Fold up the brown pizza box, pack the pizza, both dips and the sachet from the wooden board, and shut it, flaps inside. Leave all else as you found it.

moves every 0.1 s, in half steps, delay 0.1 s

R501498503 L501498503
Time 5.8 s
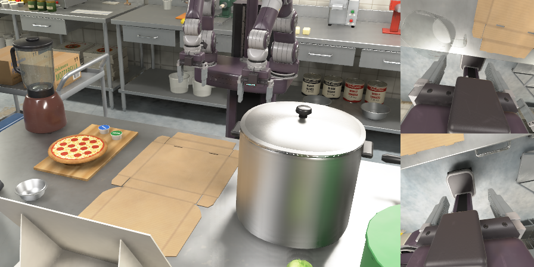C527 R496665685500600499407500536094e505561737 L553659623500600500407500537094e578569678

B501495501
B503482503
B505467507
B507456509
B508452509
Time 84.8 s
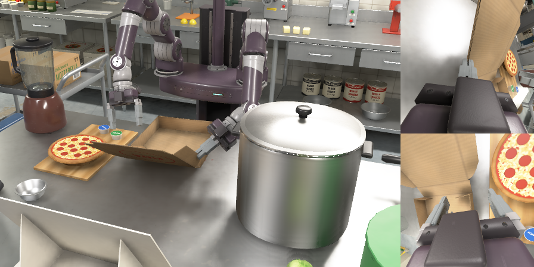C527 R438677604513581443406528518094e446575674 L501679560424550459436453561002e551596625

R470482447441494490500
R470482451444494489500
R482486471463496493500
hold
R502496501
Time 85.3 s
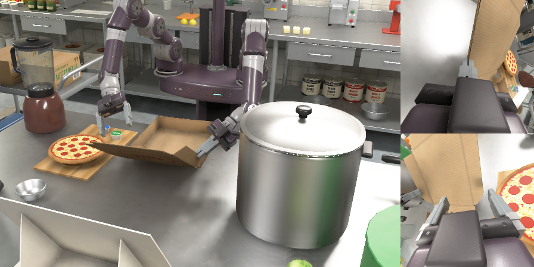C527 R431674593522552417408539499094e436584669 L501679560424550459436453561002e551596625

hold
hold
hold
R495514488499492490500
R490528476500484484500
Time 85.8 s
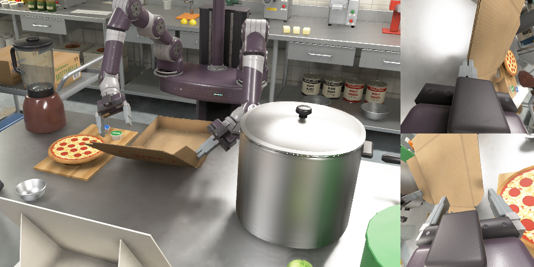C527 R431674593523550416408539498094e436584669 L501679560424550459436453561002e551596625

R494536474500484484500
R503538474499486486500
R513538473499490490500
R517534473497494494460
R515518481497498496460
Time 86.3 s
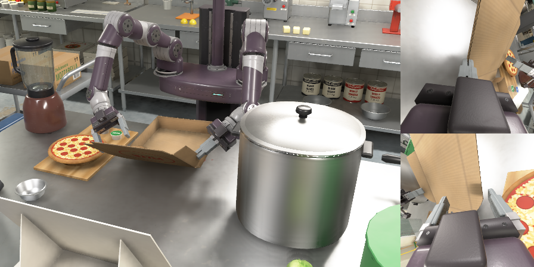C527 R432685584540545420415551486080e429600661 L501679560424550459436453561002e551596626

R510500490498500499460
R512492495498500499460
R511494497499498497460
R510498499
R505500498500500500500
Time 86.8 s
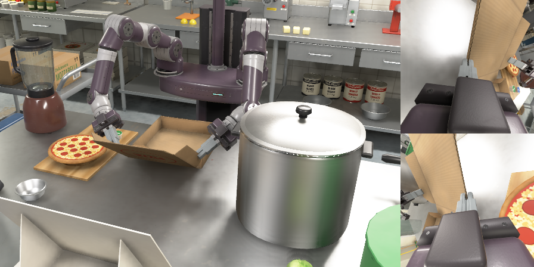C527 R433686583540545420415551486003e429601660 L501679560424551459436454561002e551595626

hold
hold
hold
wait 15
R506508494520510513500 L489510496507490483500
R506518490540522527500 L482524487513480464500
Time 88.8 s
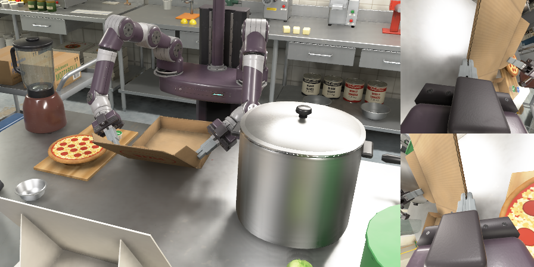C527 R433686583540545420415551486002e429601660 L501679560424551459436454561002e551595626

R508520491549524532500 L478526486517476457500
R507518492547522531500 L481524485515478458500
R503514490534516526500 L484514484507484467500
R501508489520510518500 L486506483501490478500
R500508491515506515500 L488504484499494481500
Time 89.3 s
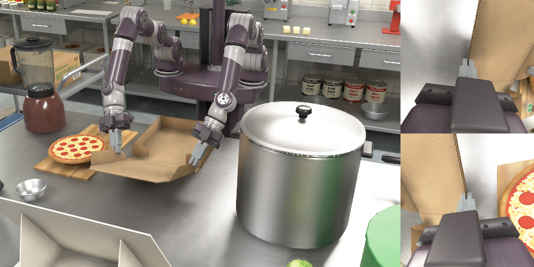C527 R434691579508578438405525519002e445593657 L496687556457579456412475540002e537591627

R500506491515506515500e541576546 L488502484496496482500e482502495
R500506491512506516500e536564534 L488502484495496484500e473512494
R499510502516510520500e535546520 L483504490498498483500e484510500
R498510503517512523500e531524494 L482502487498500483500e483514497
R499508493513508521500e522510473 L484502484498498483500e484516496
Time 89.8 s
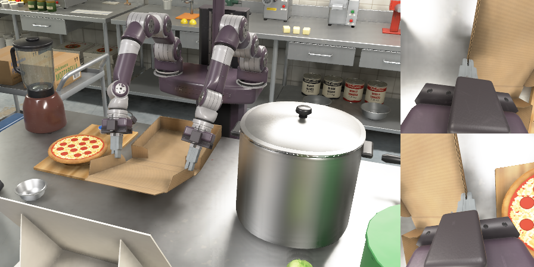C527 R434692576498584445404514525002e450598658 L494689553472585455407489536002e531593626

R501508487514504517500e517510470 L484504484498496483500e472526496
R500508488514504517500e516516475 L487506486499496481500
R501510487518506521500 L485508482500494472500
R499512477524510532500 L481510473499492461500
R496512479517506519500 L487512474502494476500
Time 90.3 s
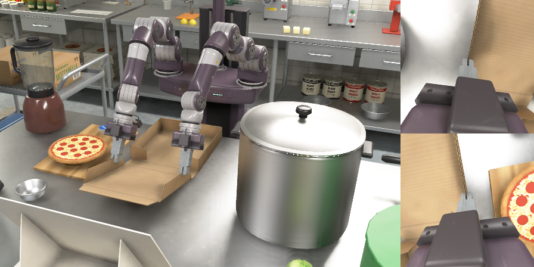C527 R433694572479588458406494534002e456602652 L491691549491589454405507532002e524600625

R496510491500498488500 L500510484506500510500
R494506503487492465500 L511504492511504534500
R493502508486492460500 L515500494512506541500
R492502507486492460500 L515502494514504540500
R492504502485492462540 L516504493514502540540
